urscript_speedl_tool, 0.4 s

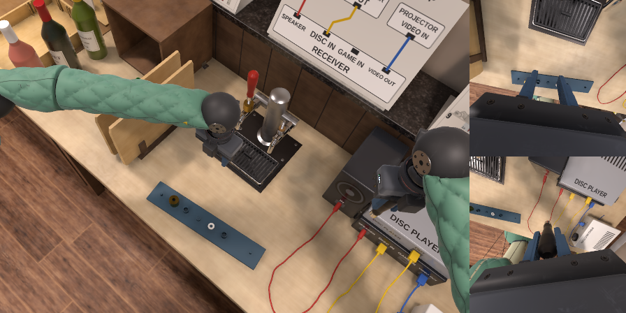R 343 681 251, 0 100 0, 99 0 -11, 26. L 10 880 447, -1 100 0, 80 0 -61, 39. Base. Camera 1073, 6 89 45, 100 -6 0

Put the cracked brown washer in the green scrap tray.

speedl(in_tool([-0.001, 0.000, -0.001, 0.00, 0.00, 0.00]), a=5) # right
rq_move(254) # right
speedl(in_tool([0.183, 0.084, -0.130, 0.00, 0.00, 0.09]), a=5) # left
rq_move(165) # left
set_base([0.000, 0.000, 0.000])
